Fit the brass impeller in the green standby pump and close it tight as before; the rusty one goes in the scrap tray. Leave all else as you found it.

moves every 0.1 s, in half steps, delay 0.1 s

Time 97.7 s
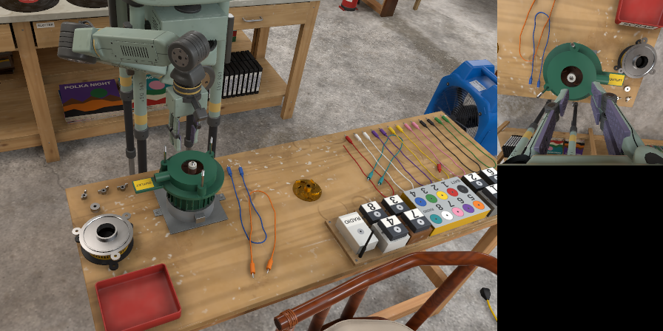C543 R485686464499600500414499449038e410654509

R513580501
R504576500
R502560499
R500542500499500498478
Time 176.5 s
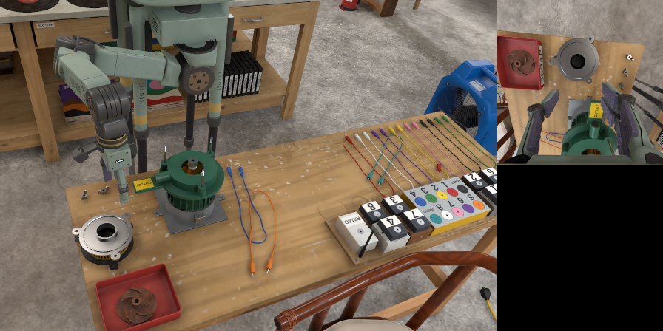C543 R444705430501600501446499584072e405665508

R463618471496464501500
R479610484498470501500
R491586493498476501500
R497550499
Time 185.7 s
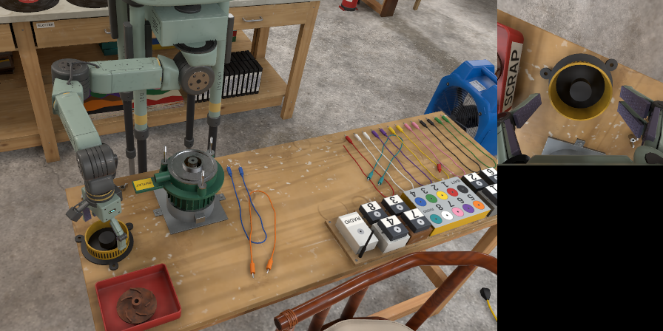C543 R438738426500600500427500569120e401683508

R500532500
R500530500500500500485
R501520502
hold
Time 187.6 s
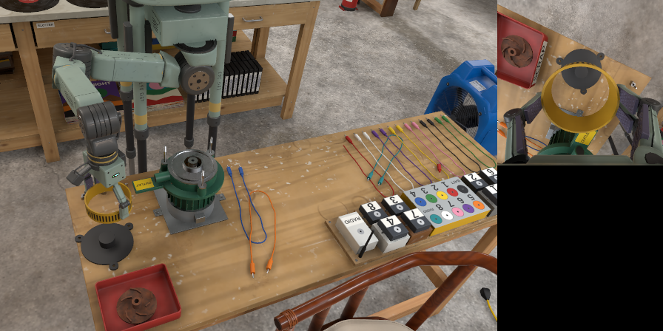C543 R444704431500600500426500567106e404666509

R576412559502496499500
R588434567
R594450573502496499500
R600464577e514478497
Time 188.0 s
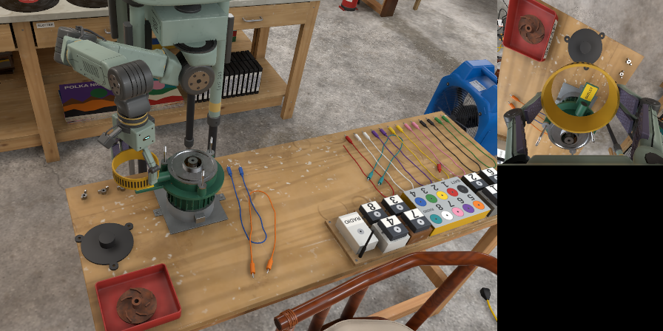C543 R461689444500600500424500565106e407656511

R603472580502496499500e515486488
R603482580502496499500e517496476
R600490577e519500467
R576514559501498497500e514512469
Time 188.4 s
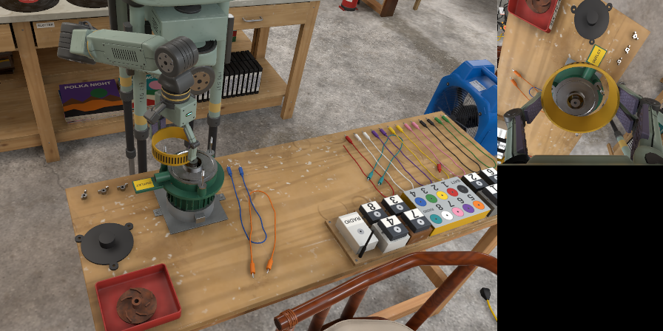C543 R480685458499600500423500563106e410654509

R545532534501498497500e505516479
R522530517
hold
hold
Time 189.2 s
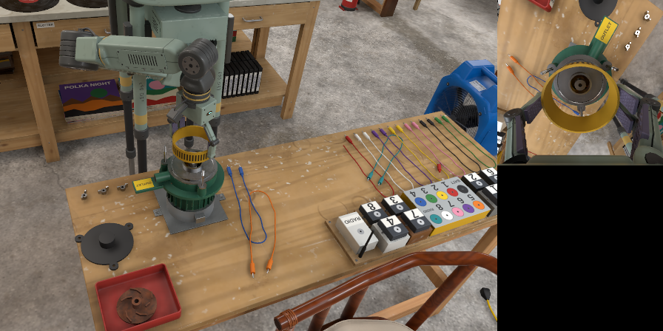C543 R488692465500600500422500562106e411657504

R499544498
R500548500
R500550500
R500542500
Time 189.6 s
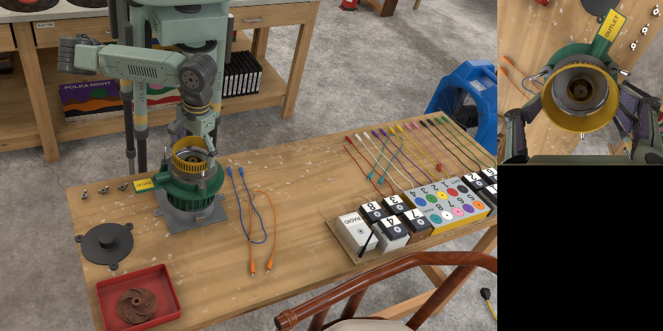C543 R488700465500600500422500562106e410660504

R500530500
R500514500
hold
R500500500
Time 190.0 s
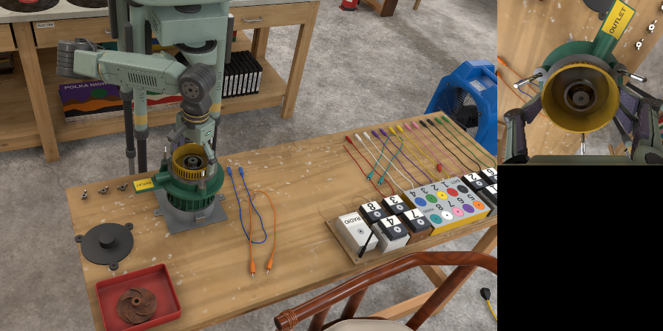C543 R488705465500600500422500562106e409663504

hold
R500500500500500500514
hold
hold
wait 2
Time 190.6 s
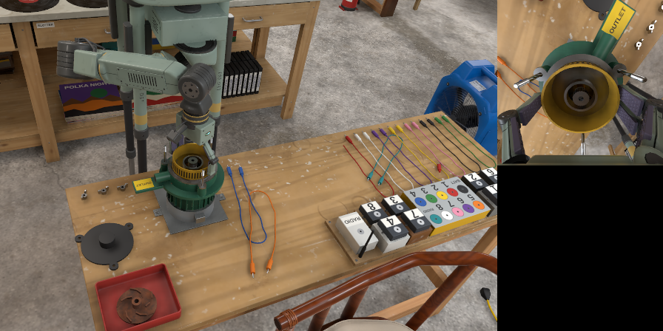C543 R488705465500600500422500562116e409663504

hold
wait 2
R500468500
R500436500
R500414500
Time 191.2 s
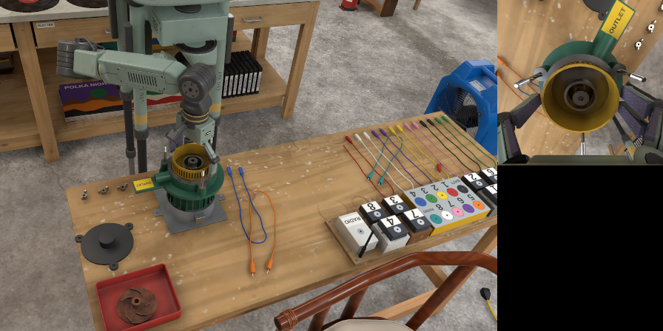C543 R488703465500600500422500562120e409662504

R492418495500500500460e515470501
R461440470501500502460
R427470442501500502460
R402502424500500500460e480502531
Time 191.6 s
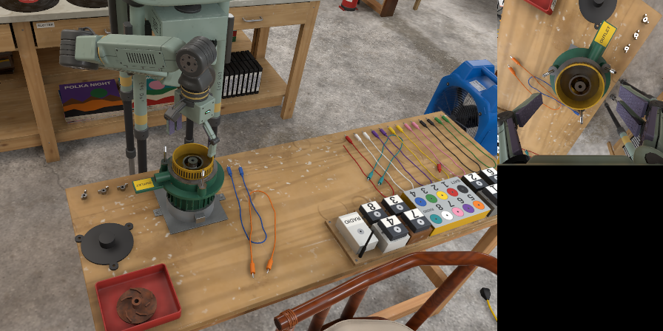C543 R486687463500600500422500562114e411656505

R394522418500500500460e477508530
R395534420500500500460
R397544421e485520510
R400560423e488512513
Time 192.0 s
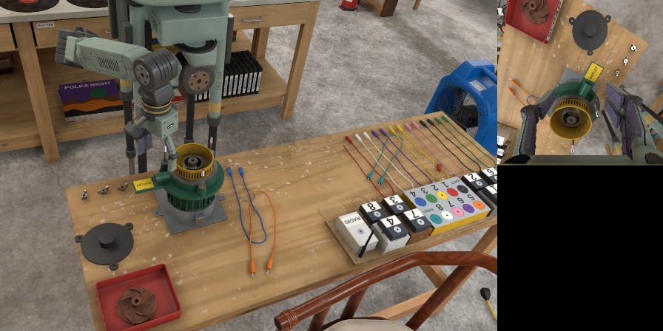C543 R465690447501600501422500562079e407659509

R406574429
R418592437
R431610447
R451622461
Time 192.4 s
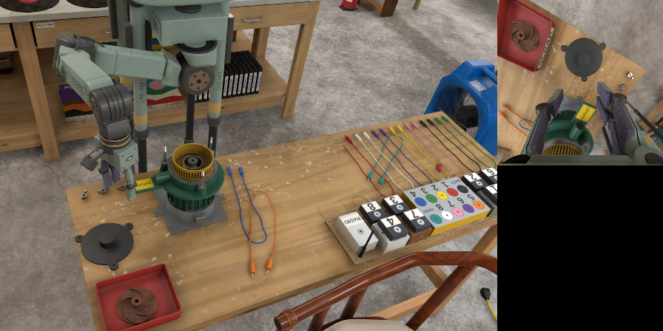C543 R445707431501600501422500562057e404668508

R466626472
R481618484
R493594494
R499556498
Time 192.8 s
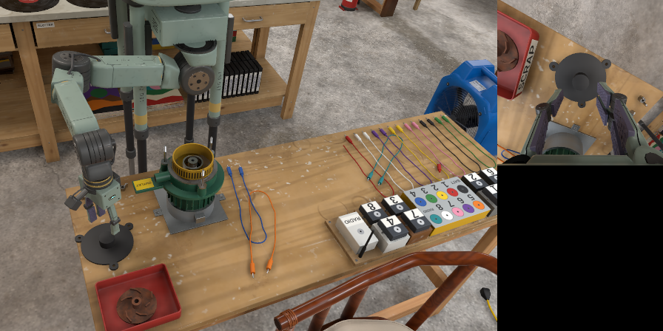C543 R438731426501600501422500562057e402679508

R500520500
hold
hold
hold
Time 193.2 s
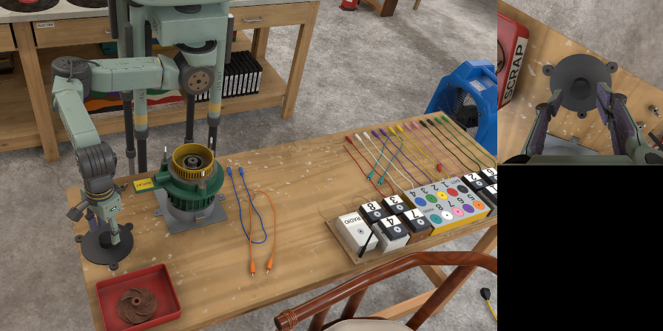C543 R438736426500600500422500562057e402680508

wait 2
R498514501
R498530501
R500538500
R502534499498500501473
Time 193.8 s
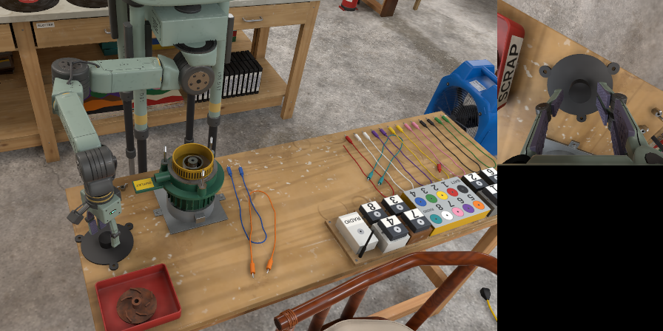C543 R438740426500600501422500562057e401683508

R500520500
R498510501
hold
hold
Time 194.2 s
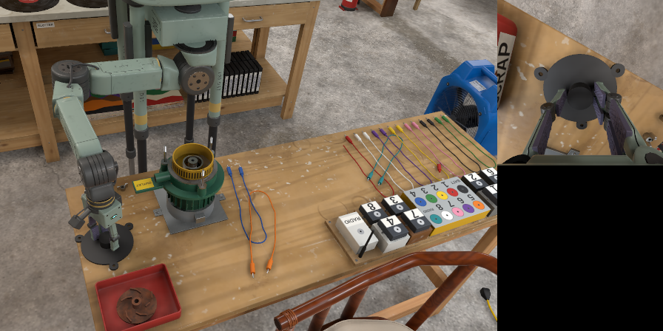C543 R438743426500600500422500562039e401684508

hold
hold
hold
R500476500
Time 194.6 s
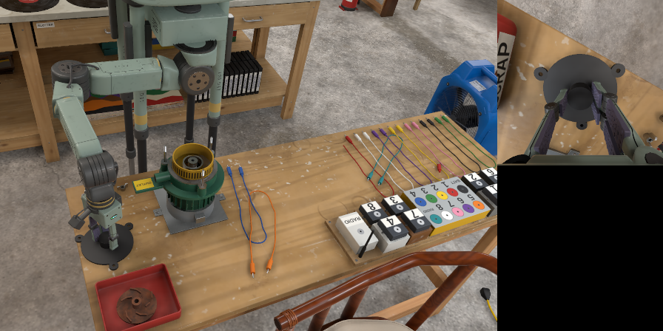C543 R438743426500600500422500562038e401684508

R500446500
R500410500
R500384500
R505370502e515444494
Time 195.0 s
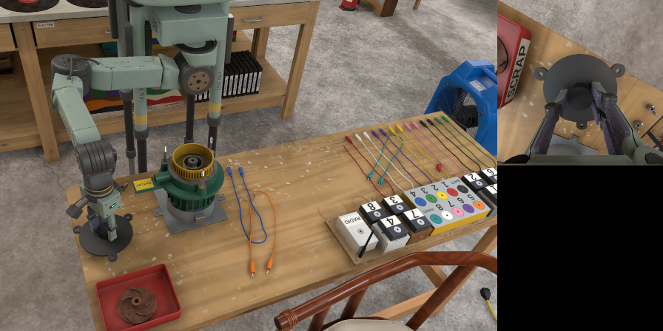C543 R438727426500600499422500562038e402676508

R512368508
R527372520
R542378531
R561392547
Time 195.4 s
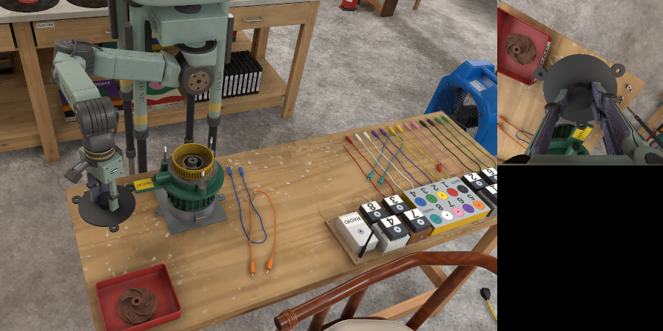C543 R443700430500600499422500562038e406663509

R574412559
R588434567e513466506
R599450576502500499500e511484496
R603470580e509494490
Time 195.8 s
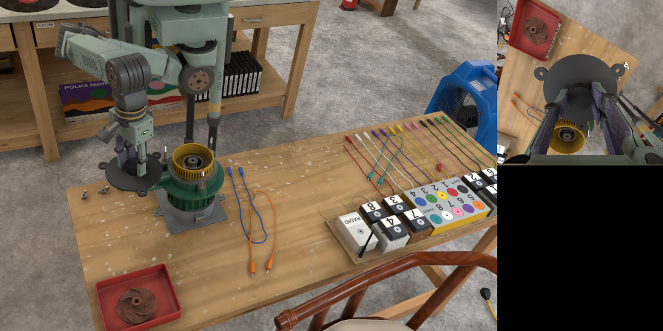C543 R458686441499600499422500562038e408656511

R603482580e511498483
R607488583e517494476
R603496580e521496471
R579518562e514502475
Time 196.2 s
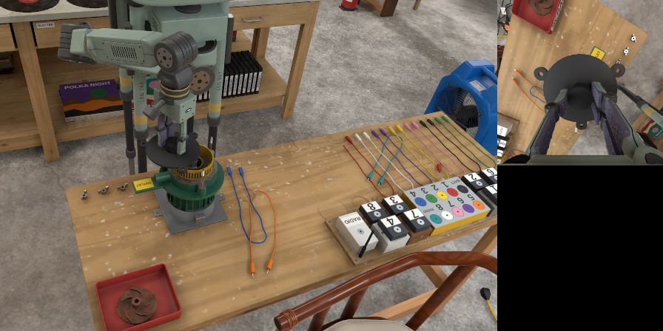C543 R482682460499600499422500562038e412654506

R548538535
R521532516
hold
hold
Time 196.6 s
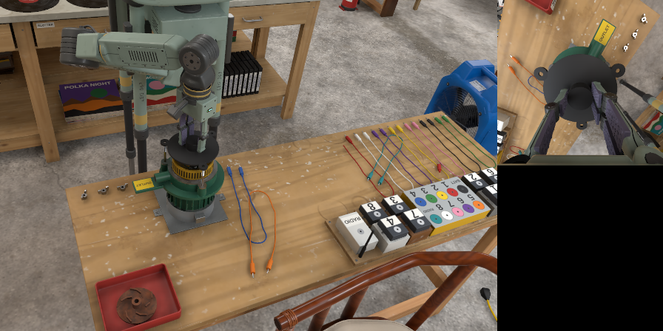C543 R488688465500600500422500562038e412655504

R500500500
R500504500
R500514500
R499526498500498500500
R499534498
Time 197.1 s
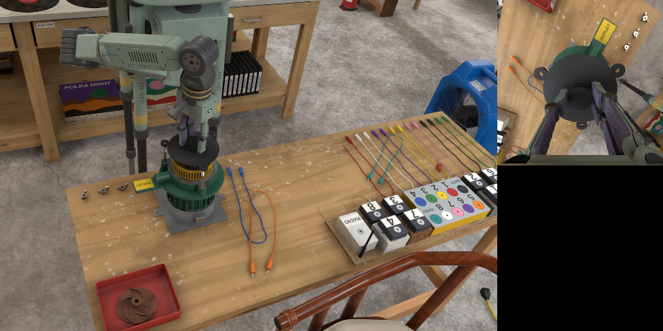C543 R488689465500600500422500562038e412656504

R500534500
R500520500
R500506500
hold
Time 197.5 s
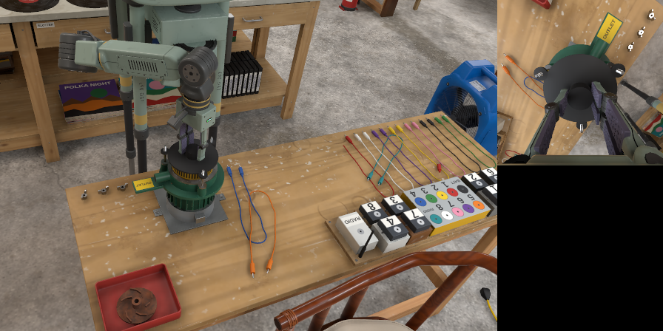C543 R488695465500600500421500562038e411658504

hold
R500500500500500500519
hold
hold
hold
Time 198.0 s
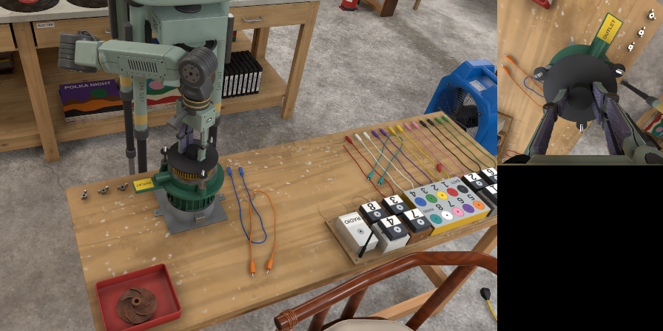C543 R488695465500600500421500562049e411658504

hold
hold
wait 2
R500470500
R494440500500502500481
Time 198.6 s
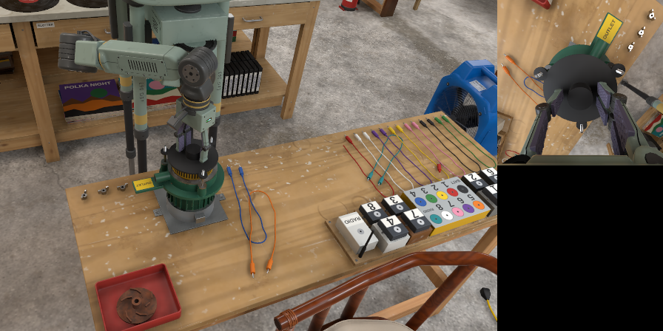C543 R488695465500600500421500562057e411657504

R460434509500506500500
R420454515500508500500
R386486522500510500500e447512591
R376512524500512500500e444514611
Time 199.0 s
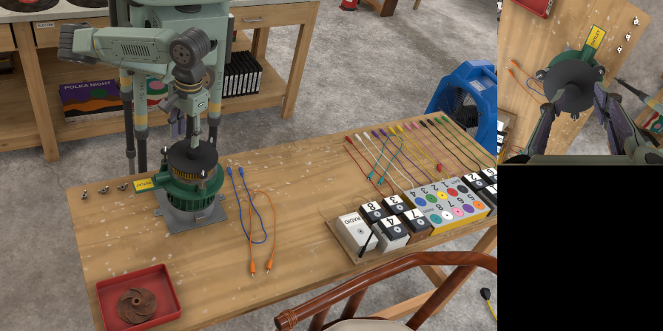C543 R480684466500600500423500564044e408655510

R374538524501512502500e450512626
R383554523501510502500e463510623
R392576520501510502500e470520612
R410592517500512500500e474542583
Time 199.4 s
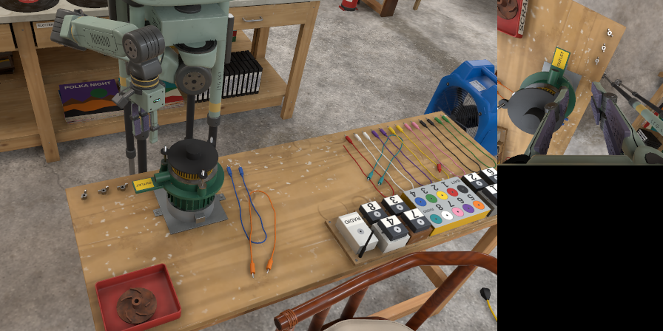C543 R452692472500600500429500571038e396660540

R428612514500512500500
R450622510500512500500
R472628506501510502500
R488630502501510502500
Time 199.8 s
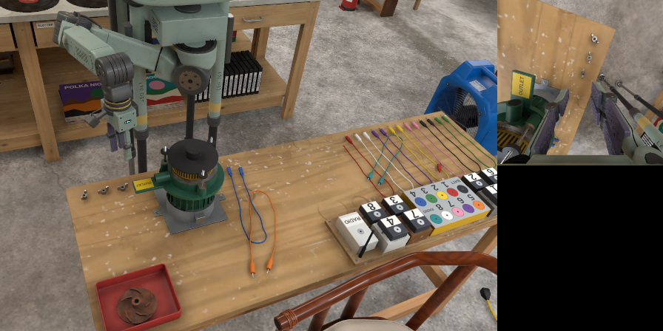C543 R439715474501600500436500576038e392673550

R496616501501510502500
R500588500498508501500
R500550500
hold
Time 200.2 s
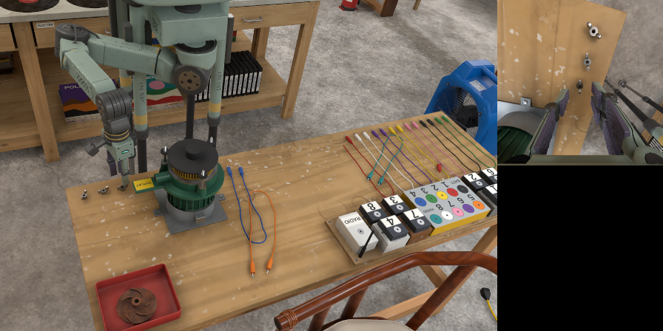C543 R438737474500600500440500580038e390681551

R500500500
hold
hold
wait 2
R500514500500504500500
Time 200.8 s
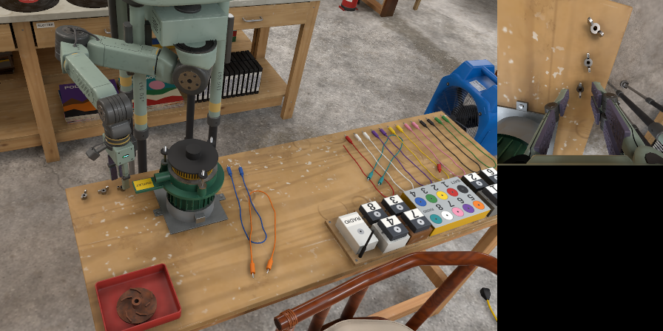C543 R438738474500600500440500580038e390681551

R500528500500506500500
R502534499
R503530501500500500471
R500518500500500500500
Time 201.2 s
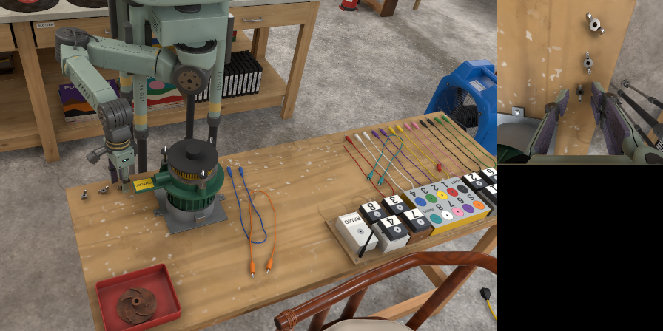C543 R438743474500600500442500582038e390684551

R500508500
hold
hold
hold
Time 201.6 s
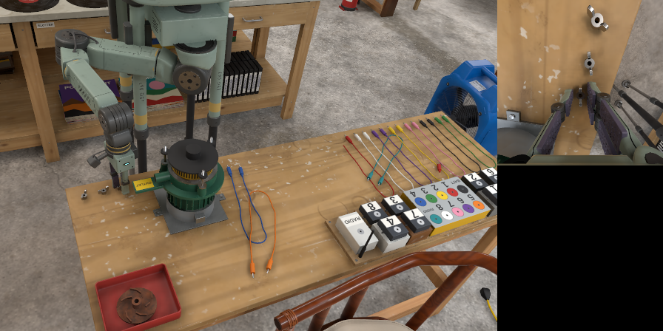C543 R438745474500600500442500582020e390684551

hold
hold
hold
R498476501e502494499
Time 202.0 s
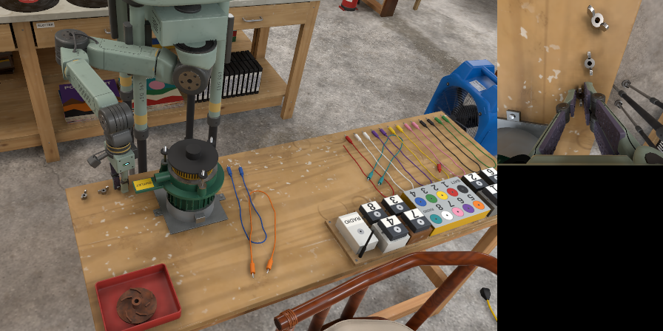C543 R438745474500600500442500582013e390684551

R500448500500496500500e502484499
R500416500500476500500
R502394499500454500500
R509378496502436499500e510442486
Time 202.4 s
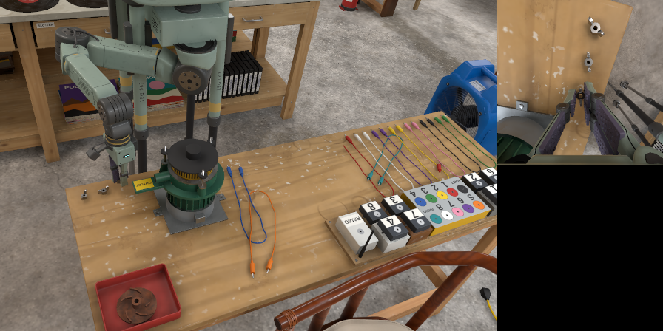C543 R438735474500600500437500578013e390681551

R520370490502426499500e517424476
R538374481500420500500e519432454
R555382475500420500500e519450433
R574396465500420500500
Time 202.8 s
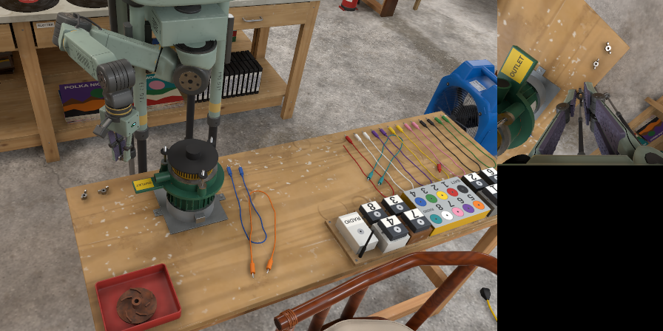C543 R442709473500600500408500539013e393668546

R591414459502422499500
R607428450502418499500
R615444448500418500500
R619462446499420498500
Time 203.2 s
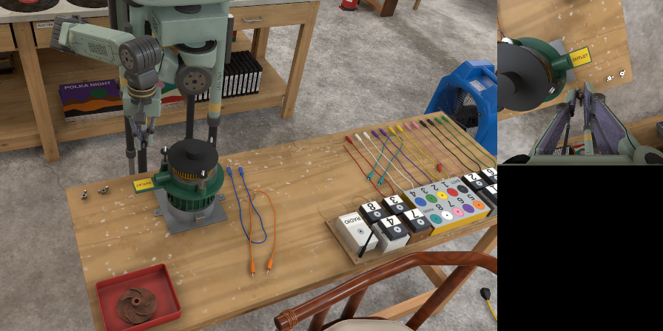C543 R460690465500600500401500483013e400660525

R624470444499420498500
R623480442499422498500
R617490447498424501500
R585518463497440499500e556506434
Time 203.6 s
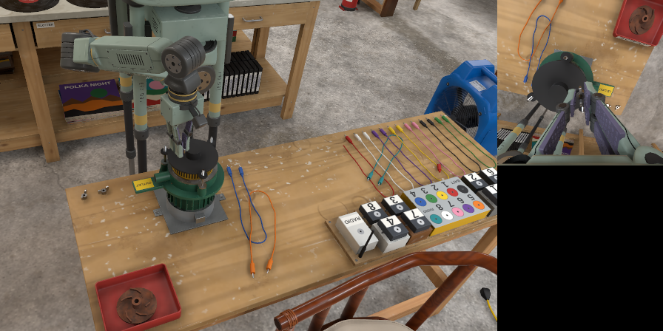C543 R487683452500600501430500428013e419657494

R546542480497460499500e522498479
R516538492499480498500e502498499
Re497498503
R499504498
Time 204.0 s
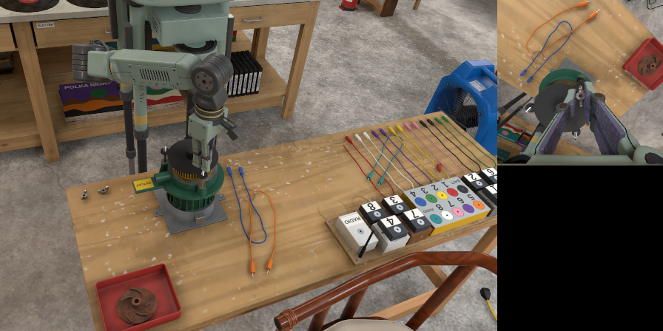C543 R496689448500600500451500413013e422656491

hold
hold
hold
R500510500
R500520500
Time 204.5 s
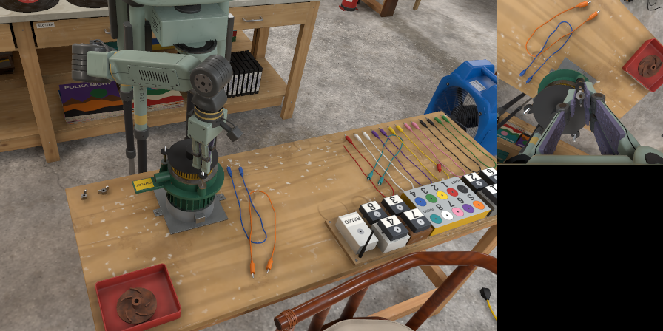C543 R496689448500600500450500413013e422657491

R500526500
R500522500500508500500
R500514500500550500500
R500506500500594500500
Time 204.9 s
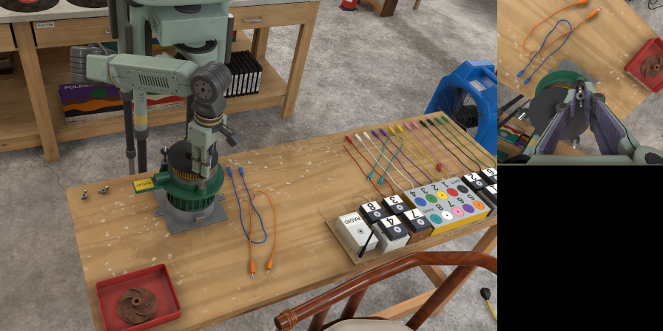C543 R496694448500600500446500416013e421657492

R500500500498620501500e501460525
R500500500500616500500e501478515
R500500500500578500500
R500500500500532500500
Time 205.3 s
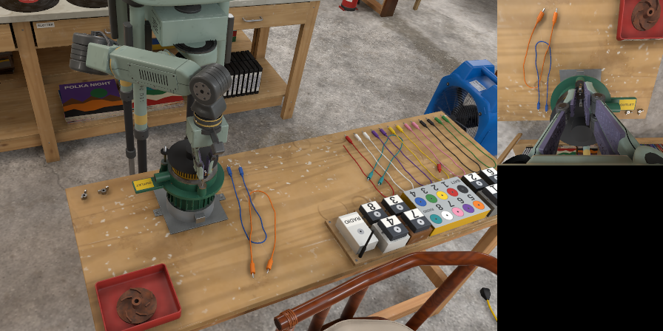C543 R496694448500600500402500478013e421652496

hold
hold
R500500500500500500525
hold
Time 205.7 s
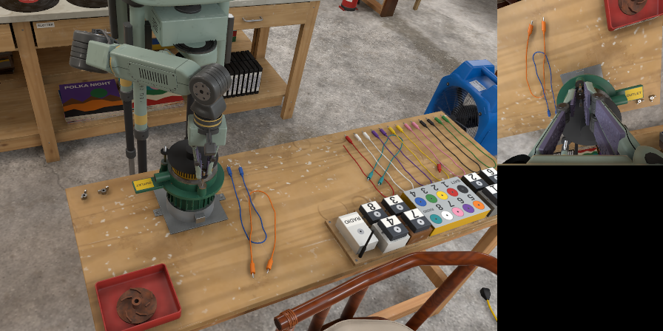C543 R496694448500600500401500484013e421651496

hold
hold
hold
hold
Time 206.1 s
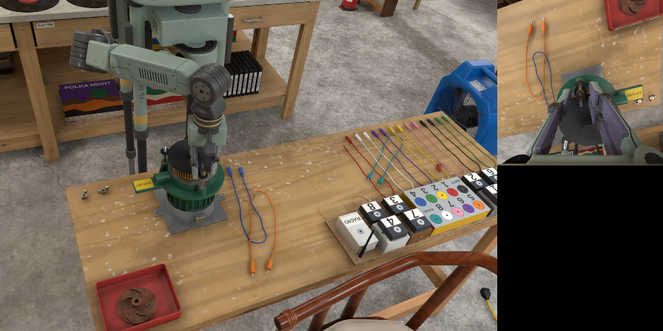C543 R496694448500600500401500484035e421651496

R499500496
R491498478500496500500
R482498460500492500500
R467498459500490500500
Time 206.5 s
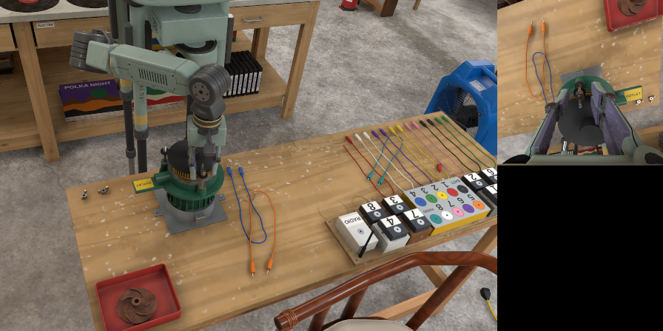C543 R495694447500600500401500483038e422652495

R457500476500490500500
R454500503500492500500
R459500522498492501500
R474500540498490501500
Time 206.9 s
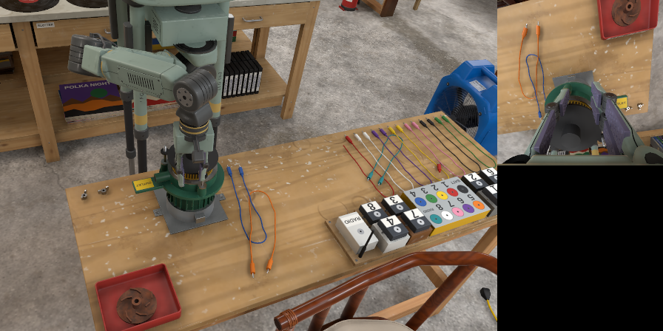C543 R487694442500600500403500476038e417655498

R490500547500490500500
R514500542501490502500
R535500530501490502500
R549500511502490499500
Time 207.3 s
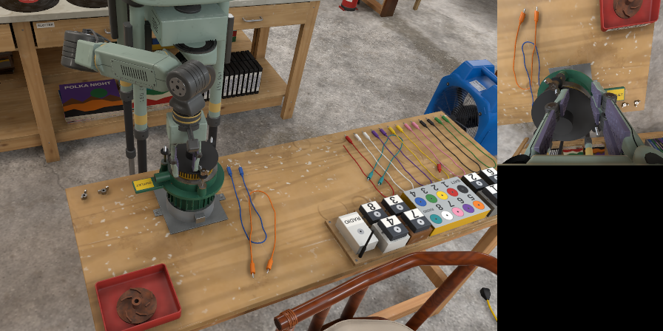C543 R485694450500600499404500471037e414655502

R550500492502490499500
R539500468500490500500
R525500452500490500500
R500500449499492498500
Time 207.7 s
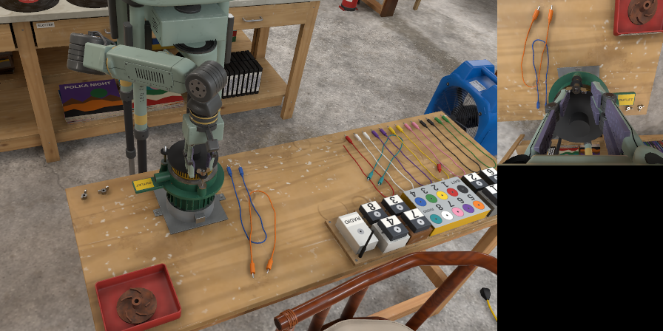C543 R495694447499600500407499463038e422654494

R478502459499492498500
R460500473500490500500
R453500488500490500500
R456500513498492501500
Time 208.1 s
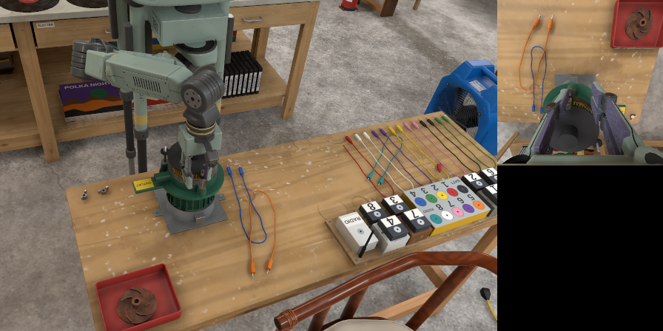C543 R490694440500600501410500457038e420656494

R469500536498492501500
R488500547500490500500
R509500546500490500500
R531500535500490500500
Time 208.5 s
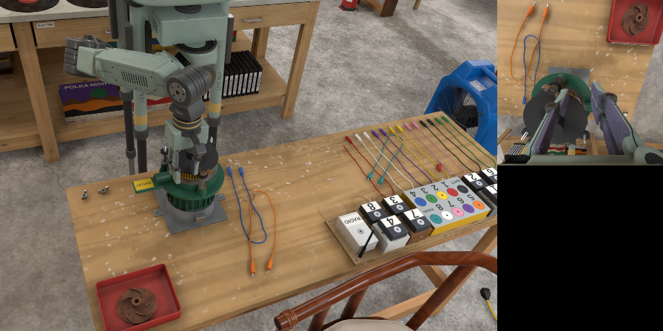C543 R485694447500600500413500451038e415657499

R546500521501490502500
R548500497502490499500
R541502472502490499500
R527502453502490499500
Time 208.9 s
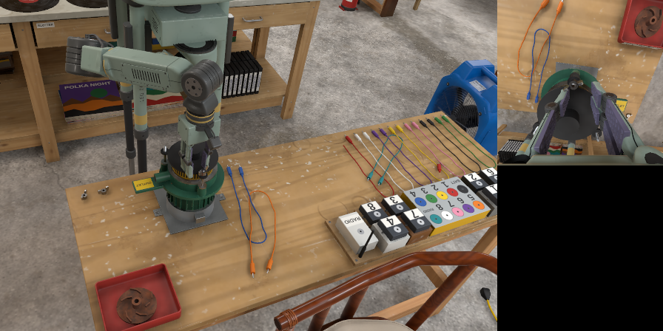C543 R493694449500600500416500445038e420656494

R512500448500492500500
R487500454498492501500
R466500466497492499500
R455500487499492498500
